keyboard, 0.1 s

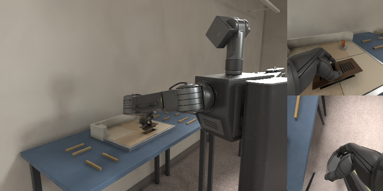R 409 365 1285, -73 64 -24, 60 77 20, 61, tips 13 2 105, 17 76 106, 3 76 105, -11 77 102, -24 79 90. L 27 467 1362, 39 79 48, 77 1 -64, 12, tips 13 -22 104, 13 -56 105, 5 -37 53, -8 -35 47, -18 -35 43. Base. Camera 527, 0 19 98, 100 2 0

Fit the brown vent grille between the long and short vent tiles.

R> x1 L> x12
